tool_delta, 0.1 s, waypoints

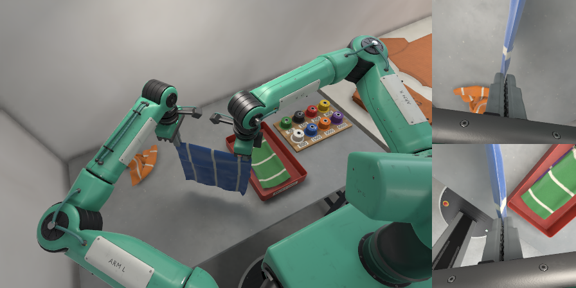R 39 626 406, 1 100 1, 26 -1 97, 2. L -186 623 473, 0 100 0, -27 0 -96, 2. Base. Camera 957, -7 80 59, 100 9 0

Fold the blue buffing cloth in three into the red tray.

R497498499500500509498 L504484499501500509498 B500500500
